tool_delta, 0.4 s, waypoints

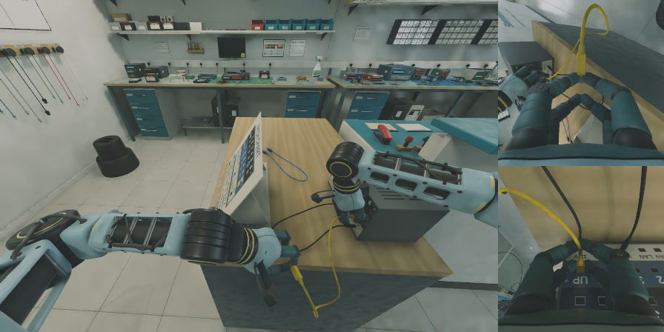R 299 434 321, 34 94 -1, 2 0 100, 0, tips 19 -4 129, 19 5 130, -19 10 130, -19 -13 131. L 85 397 188, 67 71 21, -68 70 -22, 1, tips 19 9 130, 19 -8 130, -19 -5 130, -19 5 130. Base. Camera 1352, 0 60 80, 100 0 0

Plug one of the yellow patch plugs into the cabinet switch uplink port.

R500500500500500500516t500484502i500514501m500509501r500493500 L500494503500499499499t500478487i502533476m500531477r500469477 B500500500
